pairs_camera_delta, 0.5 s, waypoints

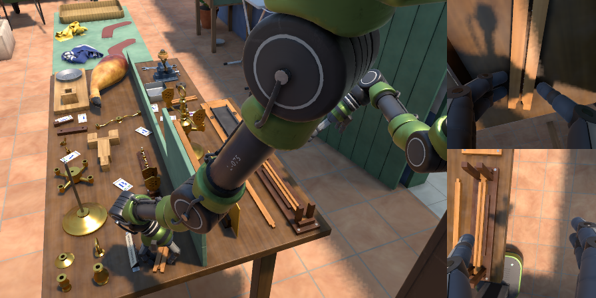R 363 -57 1249, -23 57 79, 86 -27 44, 126, tips 0 -75 146, 12 74 147, -12 74 147. L -193 338 1073, -2 78 62, 100 6 -4, 39, tips 0 29 145, 12 -27 147, -12 -27 147. Base. Camera 947, 1 -79 -62

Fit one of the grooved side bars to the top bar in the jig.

R: position x=+0 y=+0 z=+0 | L: position x=+0 y=+1 z=+1 rotation rx=-0.4 ry=-0.1 rz=+0.2 grip=-24 thumb thumb_x=+0 thumb_y=-6 thumb_z=+0 index index_x=+0 index_y=+10 index_z=+0 middle middle_x=+0 middle_y=+10 middle_z=+0 | base forward=+0 left=+0 turn_left=+0.0
